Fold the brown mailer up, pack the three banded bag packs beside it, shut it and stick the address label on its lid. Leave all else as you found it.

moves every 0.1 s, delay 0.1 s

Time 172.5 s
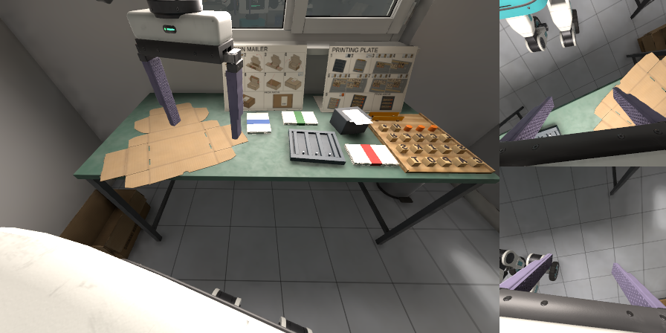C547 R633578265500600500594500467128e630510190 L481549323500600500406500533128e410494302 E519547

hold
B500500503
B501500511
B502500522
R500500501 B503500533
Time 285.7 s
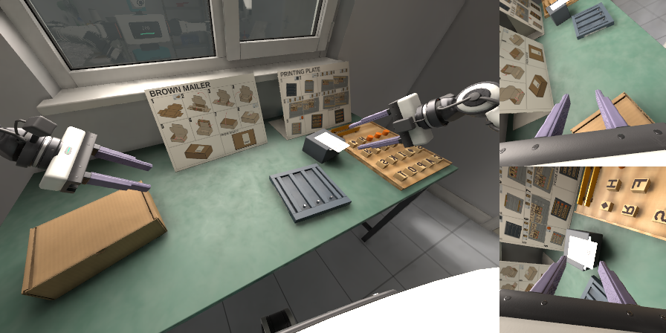C543 R597583374461572558541570441068e638537262 L436584328561573531523521405055e374530235 E484544

hold
hold
R496511506
R491522512
R489526516
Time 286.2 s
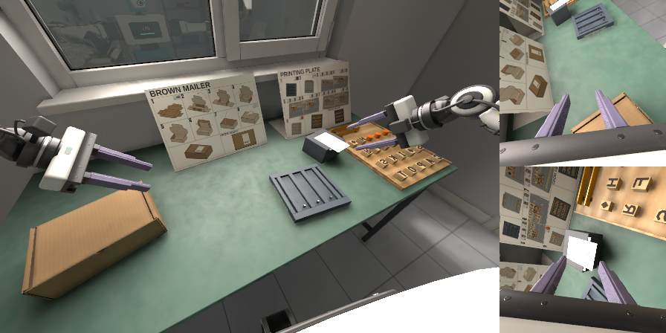C543 R595586376461572557541570441068e637537263 L436584328561573531524521405055e374530235 E484544

R489522516
R491517513
R493512510
R496507505
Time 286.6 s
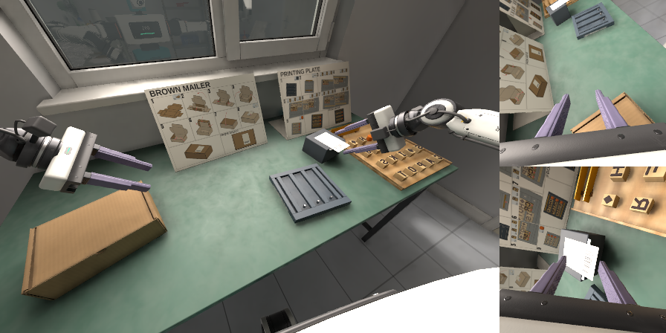C543 R591595382461572557541569441068e634535271 L436584328561573531524521405055e374530235 E484544

R499501501500500500460
R501499499500500500460
R502497498500500500460
R502496497500500500460
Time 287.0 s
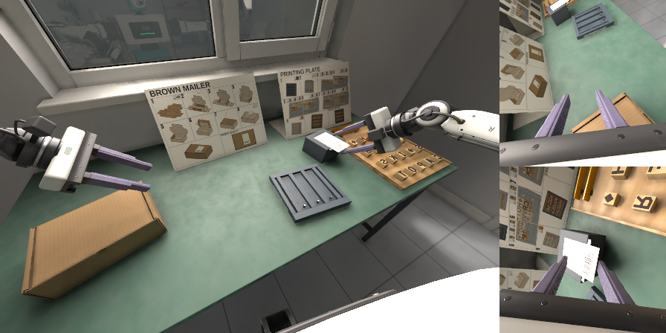C543 R590596383461572557541569441054e634535272 L436584328561573531524521405055e374530235 E484544

R502495498500500500460
R500496501500500500475
R500499500
hold
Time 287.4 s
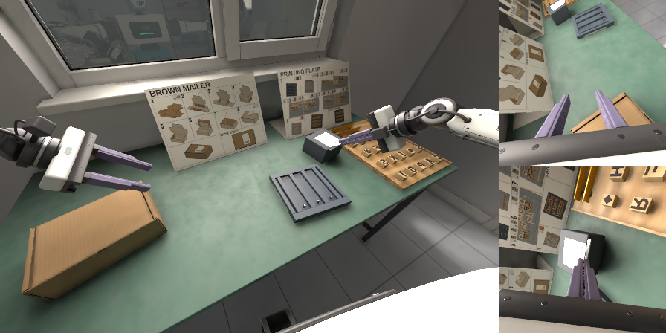C543 R591594382461572557541569440000e634535271 L436584328561573531524521405055e374530235 E484544

hold
hold
R503491494
R505480486
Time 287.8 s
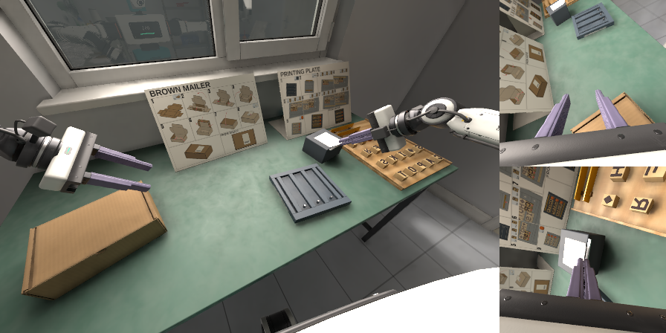C543 R591594382461572557541569441000e634535271 L436584328561573531524521405055e374530235 E484544

R502469475
R494464467
R481468466500500500500
R468476469
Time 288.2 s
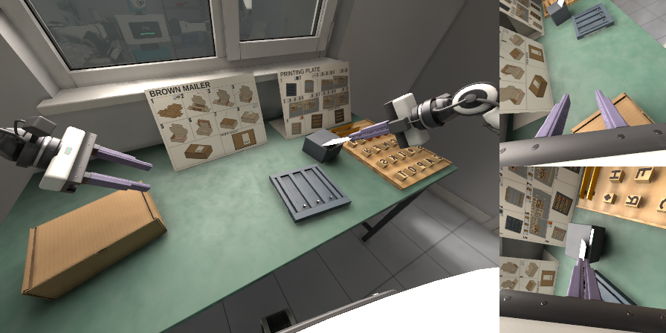C543 R590580370461572558541570441000e638538261 L436584328561573531523521405055e374530235 E484544

R456487478
R448495485500501500500
R446499488500503501500
R446500489500504501500
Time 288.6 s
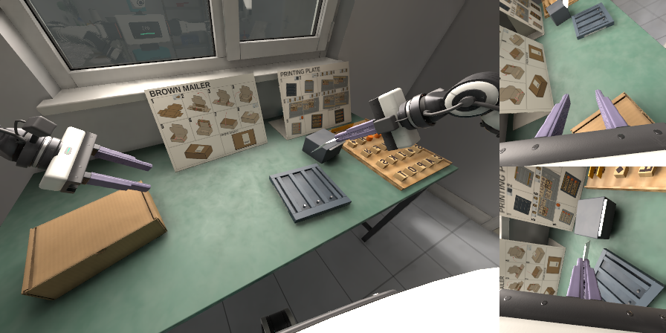C543 R570575361462572558540569440000e638537259 L436584328561573531524521405055e374530235 E484544

R445500489500505501500
R445500489500505501500e484486537
R446500489500505501500e479482541
R447499489500505501500
